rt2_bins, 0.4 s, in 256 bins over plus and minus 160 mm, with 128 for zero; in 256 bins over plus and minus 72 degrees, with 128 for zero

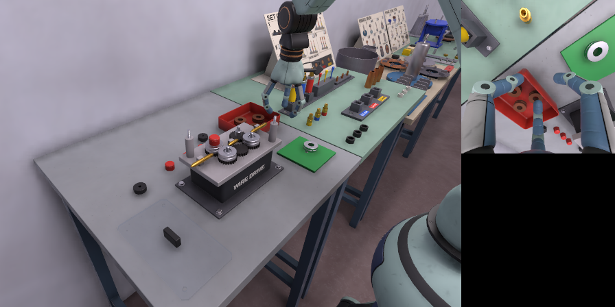R 474 -190 79, 1 0 -100, -40 91 0, 57, tips 0 -35 147, 32 18 147, -33 18 147. Base. Camera 68 484 467, 54 -60 -59, -73 -68 3

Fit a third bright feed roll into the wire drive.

0 56 138 114 127 128 155 152 128 128 128 128 128 128 128 128 128 128 128 128
